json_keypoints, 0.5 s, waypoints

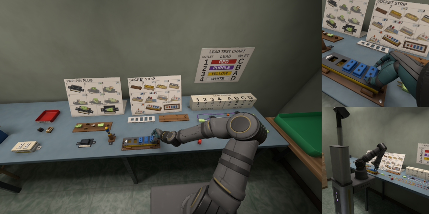R 455 179 55, 0 59 -81, 100 0 0, 20, tips 12 16 104, 12 61 105, 6 38 53. Base. Camera 22 152 725, 73 -5 -68, -7 -100 0
{"arm": {"points": [454.8, 109.0, 151.8, 434.8, 179.5, 54.7, 475.0, 179.5, 54.7], "thumb": [12.2, 16.5, 104.2], "index": [11.9, 60.5, 104.8], "middle": [5.5, 37.9, 53.0]}, "base": [0.0, 0.0, 0.000]}

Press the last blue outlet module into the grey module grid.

{"arm": {"points": [454.7, 107.3, 132.0, 441.6, 178.0, 35.1, 467.0, 178.0, 34.9], "thumb": [15.4, 43.5, 96.2], "index": [15.9, 34.2, 96.2], "middle": [5.5, 37.9, 52.9]}, "base": [-0.1, 0.2, 0.000]}
